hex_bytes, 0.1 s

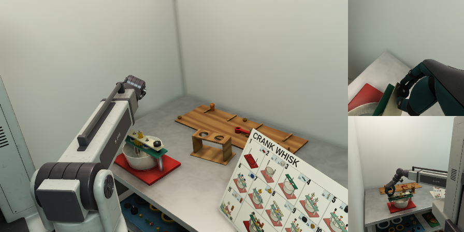R -289 689 1264, 0 100 -1, -64 0 77, 24, tips 14 26 122, 24 65 123, 6 65 123, -8 32 78, -18 32 70. Base. Camera 1701, -5 47 88, 99 11 0

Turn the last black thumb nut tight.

7FA8058038037FBA7CECB80B8377EA7FE7E27F38007EA7F48008007F38077F97EC800800800
